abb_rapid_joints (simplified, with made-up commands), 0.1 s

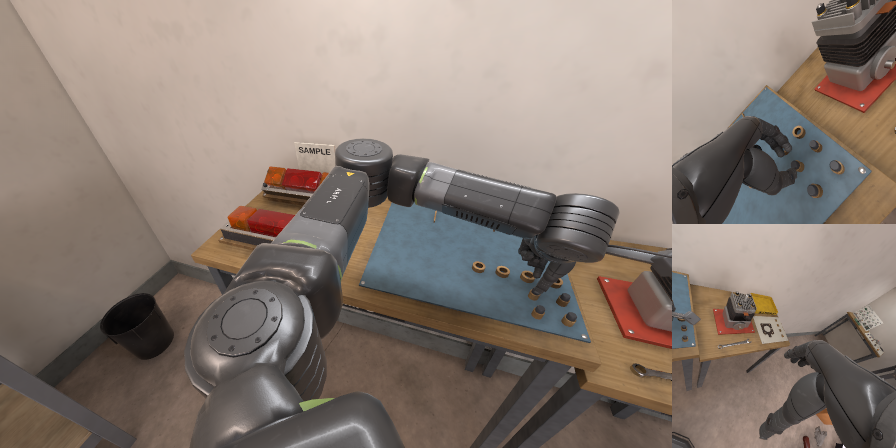R joints 122 25 -70 102 -95 107 -106, 433 -57 337, 0 0 -100, 100 0 0, 96, tips 15 -12 123, 21 106 124, 4 106 125, -13 107 122, -28 104 102. L joints 97 53 -96 109 53 -86 91, 532 279 48, 0 0 -100, -84 -54 0, 24, tips 15 -27 125, 24 -66 125, 6 -66 125, -10 -40 66, -21 -38 60. Torso joints 246. Base. Head 69 36. Camera 66 83 484, 24 76 -61, 93 -36 -8
T_ROB_R: MoveAbsJ [122.3,25.4,-70.5,101.8,-95.4,106.9,-105.9], v10, fine, tool0;
T_ROB_R: g_MoveTo 96.0;
T_ROB_R: Set_thumb [14.9,-12.0,123.1];
T_ROB_R: Set_index [21.1,105.6,124.2];
T_ROB_R: Set_middle [4.0,106.3,125.3];
T_ROB_R: Set_ring [-12.5,106.7,121.6];
T_ROB_R: Set_little [-28.1,104.3,102.2];
T_ROB_L: MoveAbsJ [97.0,52.8,-95.6,108.6,52.8,-85.8,91.0], v10, fine, tool0;
T_ROB_L: g_MoveTo 23.9;
T_ROB_L: Set_thumb [14.8,-27.1,124.6];
T_ROB_L: Set_index [23.7,-66.1,125.3];
T_ROB_L: Set_middle [6.5,-65.9,125.5];
T_ROB_L: Set_ring [-10.0,-39.8,65.7];
T_ROB_L: Set_little [-21.1,-38.5,59.5];
Set_torso [246.4];
Set_base [0.0,0.0,0.0];
Set_head [68.8,35.6];

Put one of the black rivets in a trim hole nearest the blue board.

T_ROB_L: MoveAbsJ [96.6,52.8,-95.7,108.6,52.4,-85.6,91.3], v20, fine, tool0;
T_ROB_L: g_MoveTo 23.4;
T_ROB_L: Set_thumb [15.5,-28.1,124.0];
T_ROB_L: Set_index [23.7,-66.2,125.3];
T_ROB_L: Set_middle [6.5,-65.3,125.0];
T_ROB_L: Set_ring [-10.0,-39.9,65.4];
T_ROB_L: Set_little [-21.5,-38.3,60.2];
